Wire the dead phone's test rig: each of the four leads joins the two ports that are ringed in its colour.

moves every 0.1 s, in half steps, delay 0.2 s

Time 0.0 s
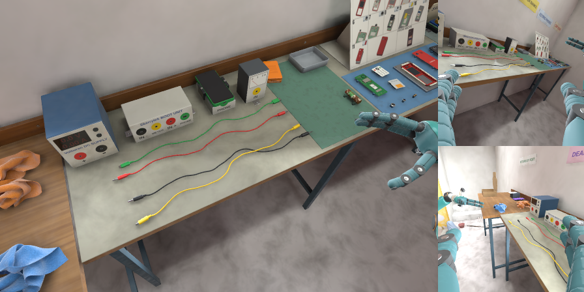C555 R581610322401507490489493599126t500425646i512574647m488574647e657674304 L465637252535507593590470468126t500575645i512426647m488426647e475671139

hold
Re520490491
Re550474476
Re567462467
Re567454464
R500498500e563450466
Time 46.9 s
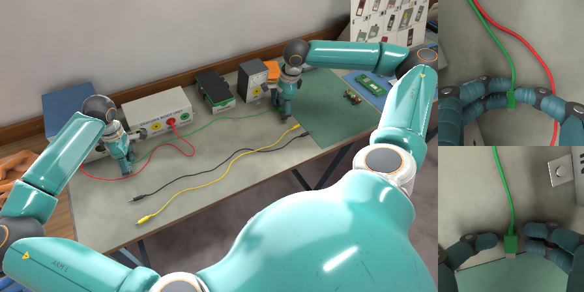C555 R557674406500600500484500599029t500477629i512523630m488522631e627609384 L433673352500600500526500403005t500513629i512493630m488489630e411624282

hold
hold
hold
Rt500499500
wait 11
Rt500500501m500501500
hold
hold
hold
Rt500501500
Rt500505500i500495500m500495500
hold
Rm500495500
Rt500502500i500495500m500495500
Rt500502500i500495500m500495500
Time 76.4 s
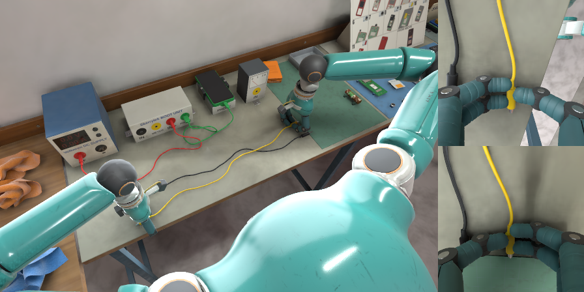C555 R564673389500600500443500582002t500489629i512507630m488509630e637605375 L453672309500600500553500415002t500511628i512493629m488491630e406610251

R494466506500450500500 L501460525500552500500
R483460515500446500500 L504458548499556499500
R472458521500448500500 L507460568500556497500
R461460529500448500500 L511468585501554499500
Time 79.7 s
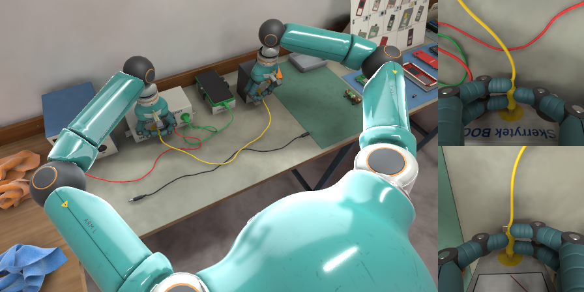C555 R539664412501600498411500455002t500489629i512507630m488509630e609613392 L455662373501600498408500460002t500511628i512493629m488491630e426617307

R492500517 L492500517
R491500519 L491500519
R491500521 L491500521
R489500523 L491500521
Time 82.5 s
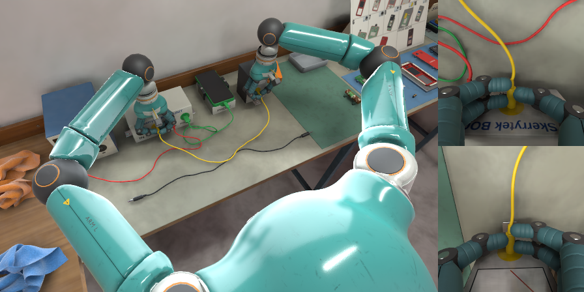C555 R538664414501600499411500455004t500488629i512508629m488510631e609613392 L454662374501600498408500460004t500512629i512492630m488490631e427617308

R501476501t500498500m500503500 L500494500t500502500i500498500m500498500
R504468498500502500500 L500486500
R515464490500514500500t500501500m500499500e513476493 L499474499t500499500m500501500e503480503
R526466478500528500500 L498466496500498500500e500476497
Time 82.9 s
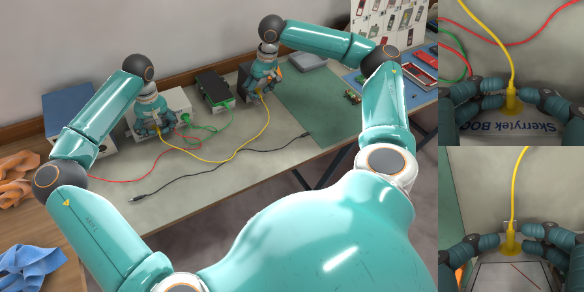C555 R539660414501600498411500455024t500479629i512519631m488520631e608612392 L455662374501600498408500460017t500518629i512484631m488484631e426617307

R535478467500540500500 L495464482500486500500
R541492457499548499500 L493468466499472501500
R545498452499552499500 L489480451499460501500
R545500452500552500500 L490492438500454500500
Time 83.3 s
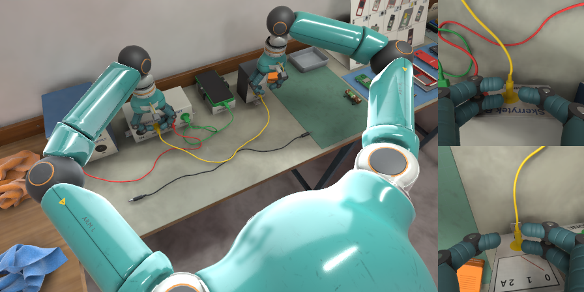C555 R543654409500600499404500472022t500480629i512519631m488519630e614608390 L454655372501600498410500456016t500517629i512484631m488484630e426613306

R545504452500552500500 L490500432500450500500
R545504452499552499500 L490500432499450499500
R544502454497550500500 L490502432499450499500
R544502454500550500500 L490504432497448500500e470490439
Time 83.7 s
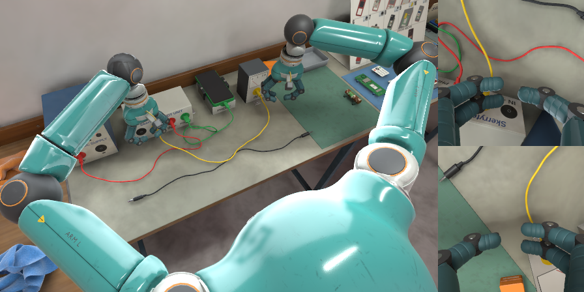C555 R553654399500600499401500511022t500480629i512519631m488519630e626605384 L452652360501600499429500429016t500517629i512484631m488485630e419612296

R545504452500552500500 L490504432497448500500
R545506452500552500500 L490504432499450501500
R543506455500552500500 L490504432500450500500
R539508459499552499500 L491504434499450499500
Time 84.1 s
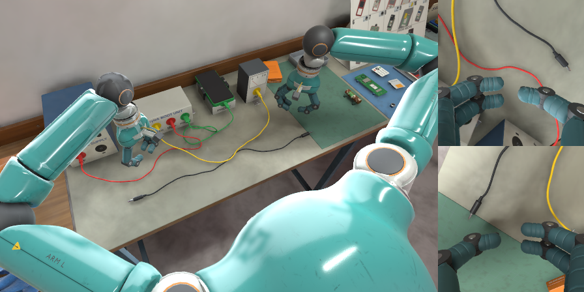C555 R564655387500600500415500552022t500480629i512519631m488519630e639601372 L450653343501600499465500406016t500517629i512484631m488485630e411610280

R532512467497552500500 L490504438499450499500
R523518475499550501500 L491508442497448500500
R512518487500544500500 L492514454499448501500
R504516496500534500500 L493518466499452501500
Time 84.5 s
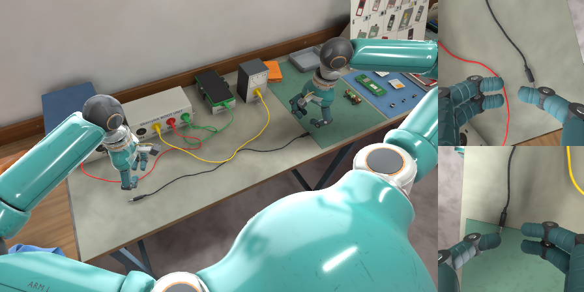C555 R571657380500600500437500578022t500480629i512519631m488519630e645598365 L448654331501600500498500400016t500517629i512484631m488485630e408609269

R501510499499520499500 L497518480500458500500
L498516493500466500500
L500510500500480500500e501494499
hold
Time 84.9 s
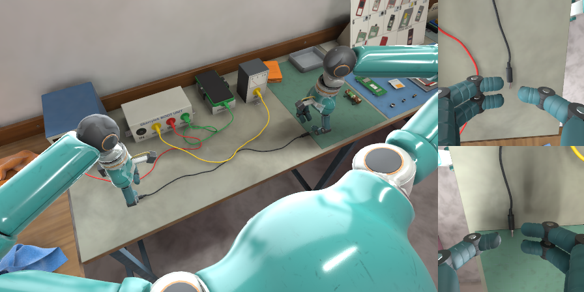C555 R573660377500600500459500591022t500480629i512519631m488519630e646598363 L447658323500600500536500407016t500517629i512484631m488485630e407608260

hold
hold
R499508501 L500508500t500503500i500497500m500496500
R497518500501498501500 L503518503
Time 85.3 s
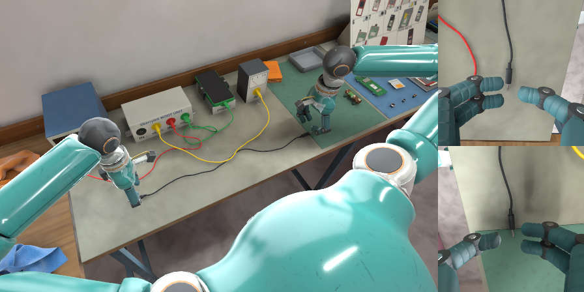C555 R573660378500600500459500591022t500480629i512519631m488519630e646597363 L447659323500600500541500409016t500517629i512484631m488485630e407607260

R494532497500496500500 L506530506t500503500m500497500
R494540497500496500500 L507538507
R496544499500496500500 L506544506
R499544499 L503544503
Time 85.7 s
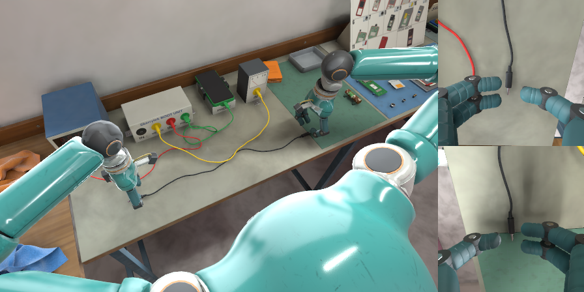C555 R572665377500600500457500590022t500480629i512519631m488519630e645598365 L447664324500600500541500409022t500520629i512481631m488481631e407610262

R500534500 L503534500500502500500
R500520500 L501520499
R500510500 L500510500
R500506500 L500506500
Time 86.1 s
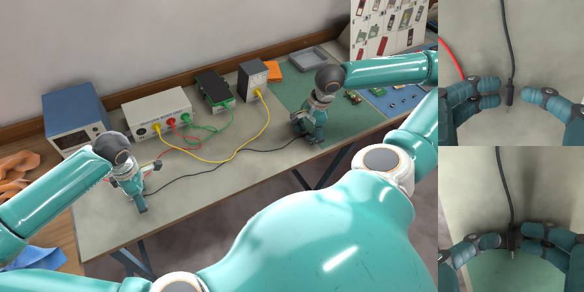C555 R572672377500600500456500590022t500480629i512519631m488519630e645600367 L448671324500600500541500409022t500520629i512481631m488481631e406613263

hold
hold
R501502501t500504500i500495500m500495500 Lt500494500i500505500m500505500
L501502501
Ri500495500m500495500 Li500505500
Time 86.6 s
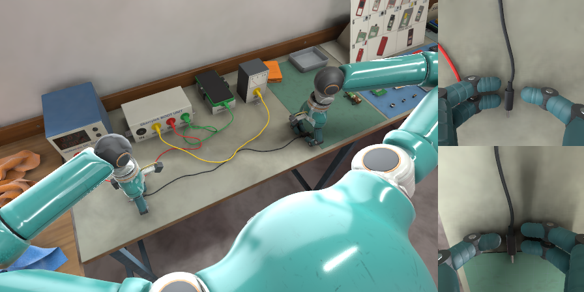C555 R572674377500600500456500590022t500480629i512519630m488519630e644600367 L448673324500600500540500409022t500520629i512481631m488481630e406613263

R500500500t500503500i500495500m500495500 Lt500497500i500505500m500504500
Ri500495500 Li500505500m500504500
Rt500503500i500495500m500496500 Lt500497500i500505500m500504500
Rt500503500i500495500m500496500 Lt500497500i500505500m500504500
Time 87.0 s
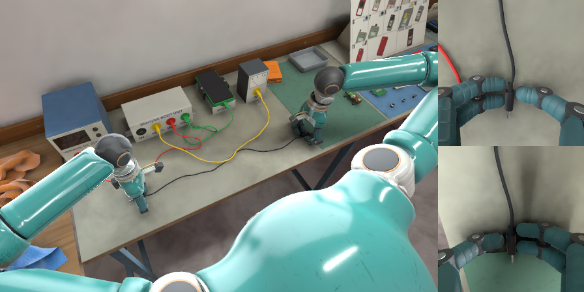C555 R572674377500600500456500590011t500484629i512513630m488512630e644600367 L448673324500600500540500409010t500514629i512487630m488487630e406614263

Rt500504500i500495500m500495500 Lt500501500i500505500m500499500
Rt500499500i500500499m500500501 Lt500497498i500503498m500503499
Rt500507496i500494497m500494497 Lt500489493i500508494m500509495
Rt500515491i500488493m500488493 Lt500482488i500513491m500515492
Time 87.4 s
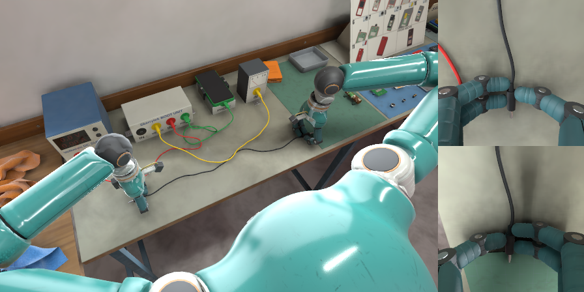C555 R572673377500600500456500590006t500486630i512508631m488509631e644600367 L448673324500600500540500409006t500513629i512492631m488488630e406614263

Rt500520487i500484490m500484490 Lt500482487i500514491m500515491
Lt500483488m500515491
Rm500484490 L500500500
Ri500485491 Li500515491
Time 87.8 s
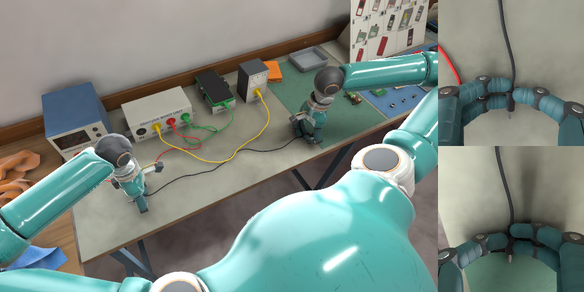C555 R572674377500600500456500590002t500488628i512507630m488509630e644600367 L448673324500600500540500408002t500510628i512492629m488490629e406614263

Lm500516491
hold
hold
R500492500500492500500
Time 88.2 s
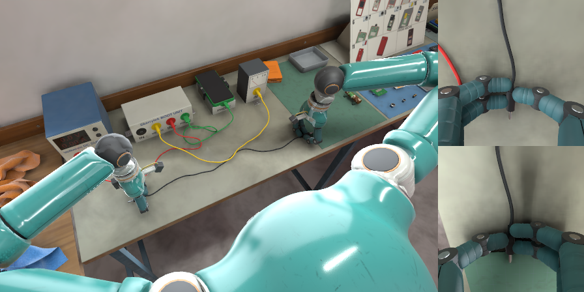C555 R572673377500600500456500590002t500489629i512507630m488508630e644600367 L448673324500600500540500408002t500510628i512493629m488490630e406614263

R499480499500482500500
R486468498500476500500
R469462495500474500500
R446462493500472500500
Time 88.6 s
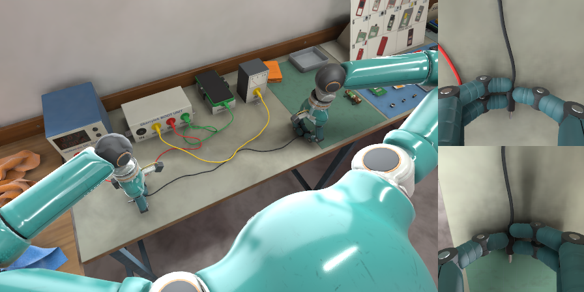C555 R572671377500600500449500586002t500489629i512507630m488508630e645599366 L448673324500600500540500408002t500510628i512493629m488490630e406614263

R428464489500470500500e435520565
R413468487500470500500e415516571
R406470485499472499500
R405474484497472500500
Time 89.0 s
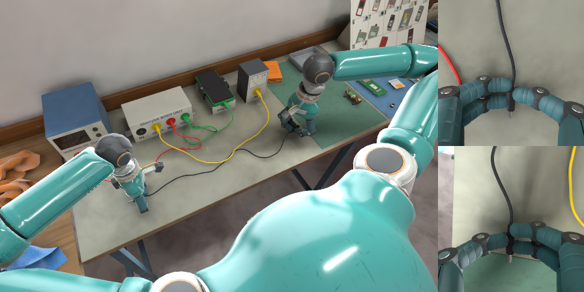C555 R559662375500600500431500573002t500489629i512507630m488508630e636603376 L448673324500600500540500409002t500510628i512493629m488490630e406614263

R403478485499472501500
R403484485500472500500
R402486484500472500500
R402490484500470503500e392502518
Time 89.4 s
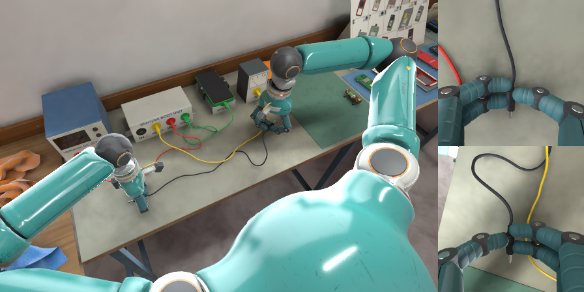C555 R536657372501600499416501554002t500489629i512507630m488508630e607607392 L448673324500600500540500409002t500510628i512493629m488490630e406614263

R403492483500472503500
R403494483500472500500
R402498484500472500500
R402500484500472503500
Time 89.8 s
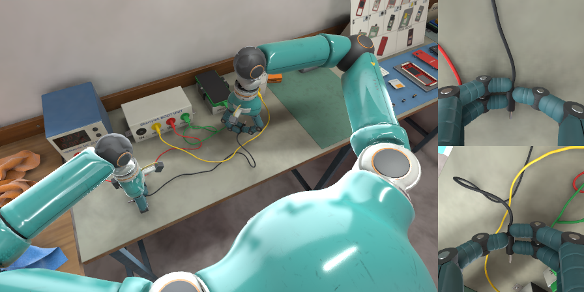C555 R517655369500600499407501537002t500489629i512507630m488508630e589607394 L448673324500600500540500409002t500510628i512493629m488490630e406614263

R402502484500472503500
R402506484501470501500
R402508484500470500500e412504471
R403510485499472501500e414502465
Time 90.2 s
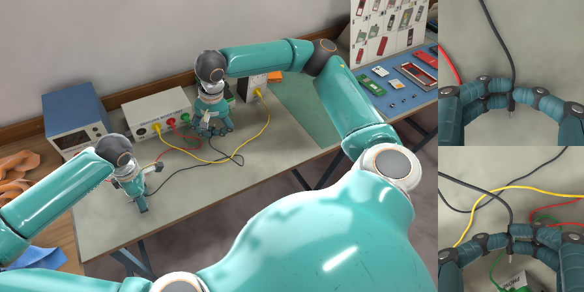C555 R493655365501600499401501513002t500489629i512507630m488508630e562609391 L448673324500600500540500409002t500510628i512493629m488490630e406614263

R405512487500472503500e418504461
R405516487501472501500e415504453
R404518488501472501500
R408520490500472503500
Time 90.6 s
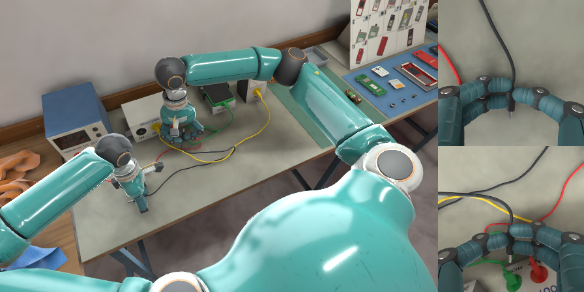C555 R472658362501600498400501492002t500489629i512507630m488508630e542610382 L448673324500600500540500409002t500510628i512493629m488490630e406614263

R415520494500472503500
R428518500500472503500
R442516506501472501500
R464510512501474501500
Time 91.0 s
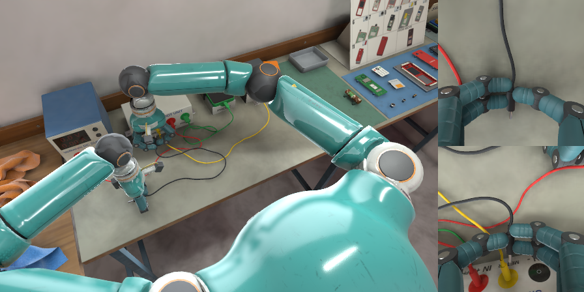C555 R453662361501600498404501471002t500489629i512507630m488508630e526612369 L448673324500600500540500409002t500510628i512493629m488490630e406614263

R479504513501480501500
R490502510500490503500
hold
hold
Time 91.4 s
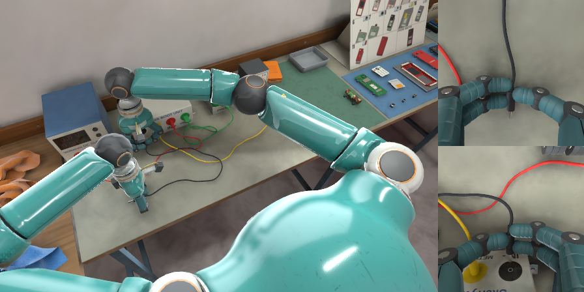C555 R448663363501600498410500457002t500489629i512507630m488508630e521613362 L448673324500600500540500408002t500510628i512493629m488490630e406614263

hold
R500500503
R499500507500498500500
R500500508
R500500508500498500500
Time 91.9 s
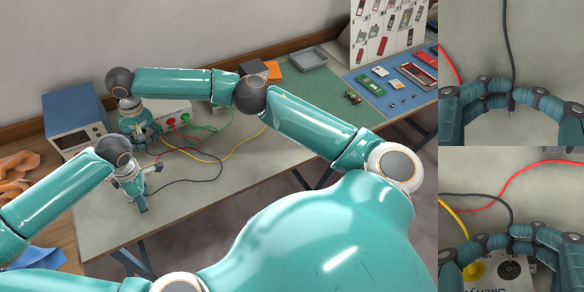C555 R448663363501600498410500457002t500489629i512507630m488508630e522613363 L448673324500600500540500409002t500510628i512493629m488490630e406614263

R500500508500498500500
R499500507500498500500
R497500509500498500500
R495500509
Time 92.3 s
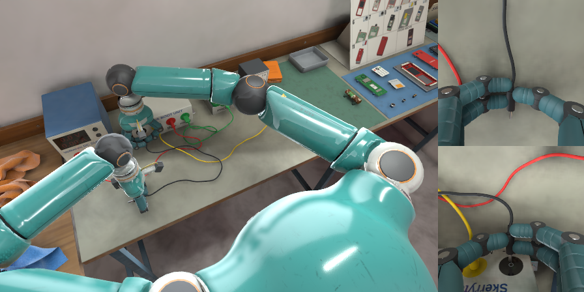C555 R448664365501600498411500455002t500489629i512507630m488508630e521613363 L448673324500600500540500409002t500510628i512493629m488490630e406614263

R495500509
R496500510
R496500510
R496500513
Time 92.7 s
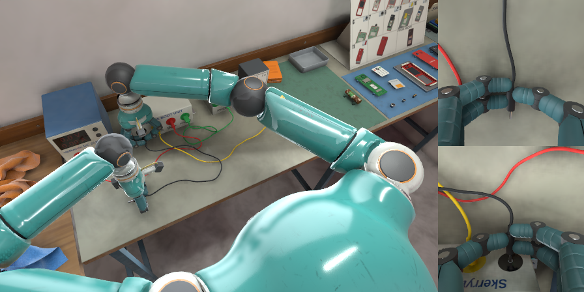C555 R447664367501600498411500455002t500489629i512507630m488508630e520613361 L448673324500600500540500409002t500510628i512493629m488490630e406614263

R495500514
R495500514
R495500514
R495500517
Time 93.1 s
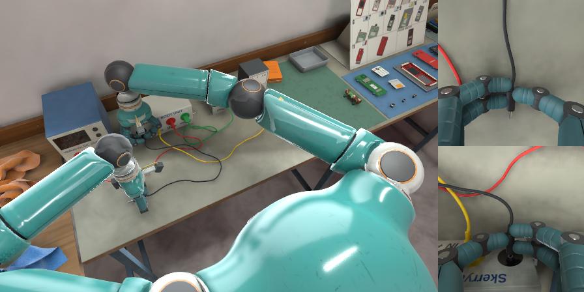C555 R446664368501600498411500454002t500489629i512507630m488508630e519613359 L448673324500600500540500409002t500510628i512493629m488490630e406614263

R495500520
R494502524
R493502519
R493502521
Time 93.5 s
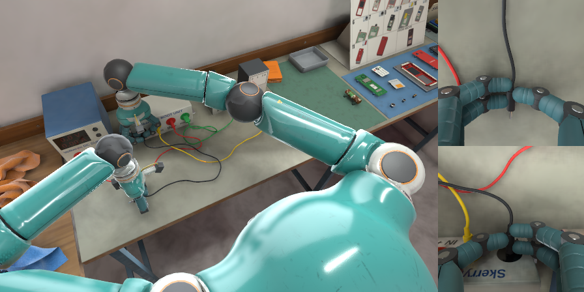C555 R445663370501600497411500454002t500489629i512506630m488508630e517612356 L448673324500600500540500408002t500510628i512493629m488490630e406614263

hold
hold
R495502526t500519486i500485490m500484490
R496502527
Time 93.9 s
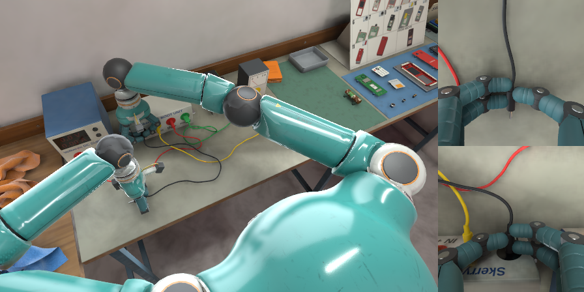C555 R445663370501600497411500454002t500488629i512506630m488508630e516612354 L449672324500600500540500409002t500510628i512493629m488490630e407614263

hold
hold
R499500513
R500500500
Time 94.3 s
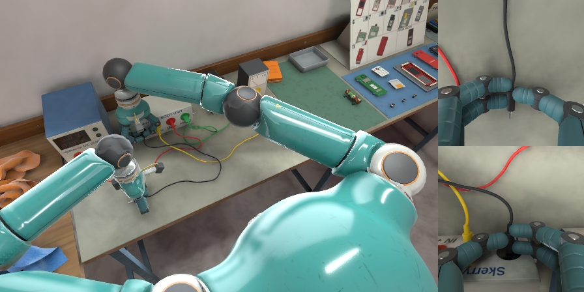C555 R445663370501600497411500454002t500488629i512506630m488508630e516613354 L449672324500600500540500409002t500510628i512493629m488490630e406614263

R500500497
hold
hold
hold
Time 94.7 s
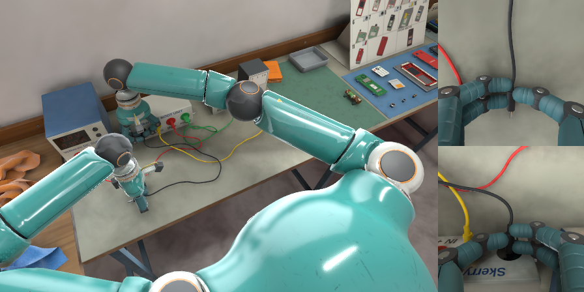C555 R445663370501600498411500455002t500488629i512506630m488508631e518612358 L448673324500600500540500408002t500510628i512493629m488490630e406614263

Rt500514490i500490493m500489492
Rt500504497i500501498m500499497
Rt500496500i500508500m500506499
Rt500495501i500509501m500507500
Rt500495500i500508501m500507500
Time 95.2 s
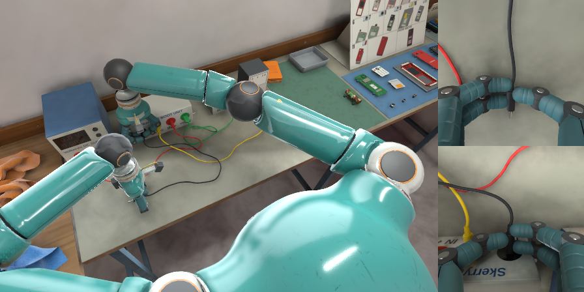C555 R445663370501600498411500455004t500488629i512508630m488510630e518613357 L448673324500600500540500409002t500510628i512493629m488490630e406614263

Rt500496501i500504501m500503501
Rt500499500i500501500
hold
Rt500501500
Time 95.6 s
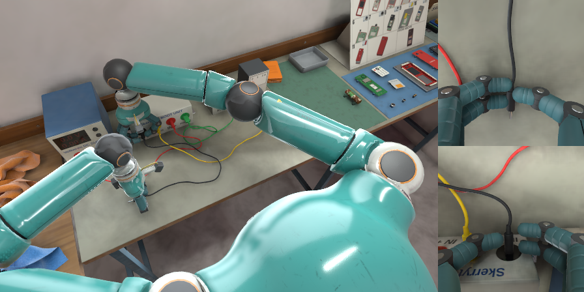C555 R445663369501600498411500455017t500482630i512516631m488516631e518612357 L448673324500600500540500409002t500510628i512493629m488490630e406614263

R503498500
hold
R501498501
R500490500
R499480499501498501500 L500500500500502500500
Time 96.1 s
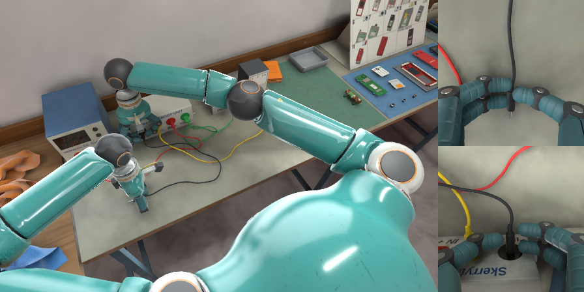C555 R445663370501600498411500455016t500483630i512516631m488516631e518612358 L448673324500600500540500408002t500510628i512493629m488490630e406614263

R500466497509490508500 L500494500500512500500
R504452496516482518500e545468557 L500486500500526500500
R504438482522476526500 L499472501500540500500
R496430466523470531500 L494462506501546501500
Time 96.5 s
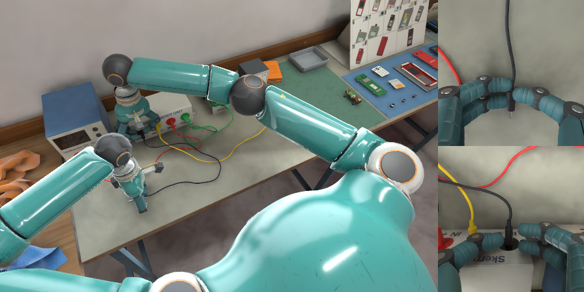C555 R445657369496600502413498450016t500483630i512516631m488516631e520610360 L448672324500600500534500406002t500510628i512493629m488490630e406613263

R481426459525468532500 L485456510501548501500
R467426468525468532500 L476452516501548501500
R450430489526466533500 L467450523501550501500
R439440511526468533500 L458456529501550501500
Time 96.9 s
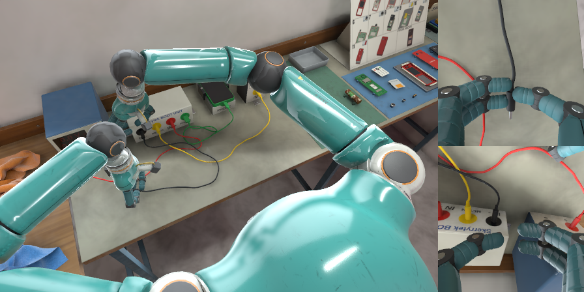C555 R442642363472594517428491431016t500483630i512516631m488516631e530602370 L446663326500600500501500400002t500510628i512493629m488490630e407611263

R433452530526468533500e506492503 L451468534501550501500e504488510
R432464543526468533500 L446482537500550503500e502496513
R433476555526468533500 L443500537500550503500e500510517
R434486564526470533500 L446516537501550501500e499514513
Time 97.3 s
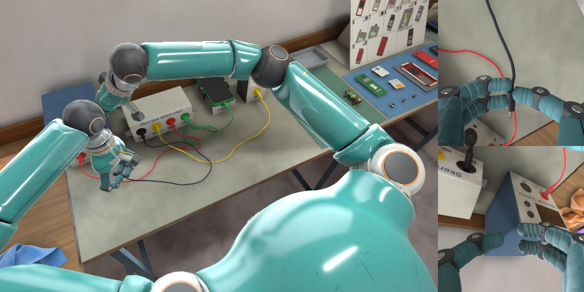C555 R428630367445580524450491414016t500483630i512516631m488516631e531598370 L437655332500600501464501407002t500510628i512493629m488490630e407609264

R439494567523474531500 L451528534501550501500
R445502561519478524500 L458532532501548501500
R457514551512486514500 L468530531501548501500
R468524536 L477524527501548501500
